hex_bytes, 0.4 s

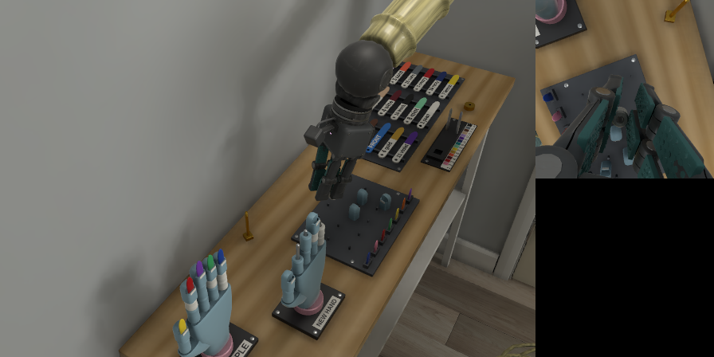R 85 674 723, -21 97 -9, -35 1 94, 16. Camera 791, -2 67 74, 100 3 0

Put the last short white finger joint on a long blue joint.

A9E5A75518778085C0FFF
